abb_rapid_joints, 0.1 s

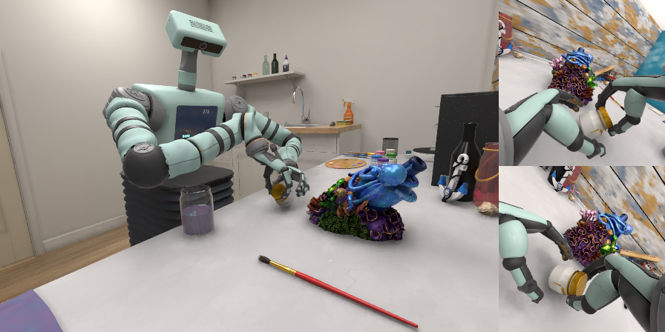R joints 71 37 -56 119 77 -129 128, 505 -52 50, 1 -1 -100, 100 -5 1, 33, tips 14 19 104, 16 65 105, 5 64 106. L joints 51 51 -59 117 9 -29 142, 503 -4 47, 1 -93 -36, -100 -1 0, 70, tips 13 2 104, 18 -81 105, 3 -81 105. Torso joints 140. Camera 847 -603 254, -61 77 -20, 79 61 -4
T_ROB_R: MoveAbsJ [71.0,37.3,-55.8,119.4,77.3,-129.0,127.6], vmax, fine, tool0;
T_ROB_R: g_MoveTo 33.1;
T_ROB_R: Set_thumb [13.7,19.0,103.7];
T_ROB_R: Set_index [15.8,65.3,104.9];
T_ROB_R: Set_middle [4.6,64.1,105.6];
T_ROB_L: MoveAbsJ [51.4,51.4,-59.2,117.3,8.6,-28.8,141.5], vmax, fine, tool0;
T_ROB_L: g_MoveTo 70.4;
T_ROB_L: Set_thumb [12.8,2.0,104.2];
T_ROB_L: Set_index [17.7,-81.0,105.4];
T_ROB_L: Set_middle [3.4,-81.0,105.3];
Set_torso [140.1];

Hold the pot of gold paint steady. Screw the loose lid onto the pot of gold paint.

T_ROB_R: g_MoveTo 18.1;
T_ROB_R: Set_thumb [15.1,38.4,97.8];
T_ROB_R: Set_index [15.6,50.8,102.1];
T_ROB_R: Set_middle [5.3,59.2,104.7];
T_ROB_L: Set_thumb [12.9,2.1,104.2];
T_ROB_L: Set_index [17.8,-80.8,105.5];
T_ROB_L: Set_middle [3.2,-80.6,104.8];
